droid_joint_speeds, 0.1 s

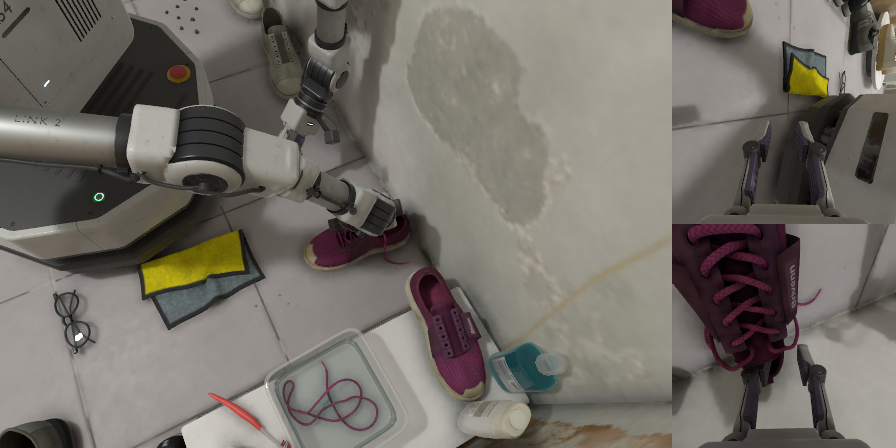R joints 85 -21 41 42 -33 -46, 671 78 87, 13 47 -87, -56 76 33, 34. L joints 106 -3 106 71 -46 -109, 414 90 148, -26 -66 -71, -54 -51 67, 32. Torso joints 30. Camera 648 -360 947, -8 40 -91, 95 32 5

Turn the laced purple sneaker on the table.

[-0.33, 0.01, -0.53, -0.37, -0.14, 0.33, 0.65, 0.00, 0.00, 0.00, 0.00, 0.00, 0.00, 0.66, 0.000]
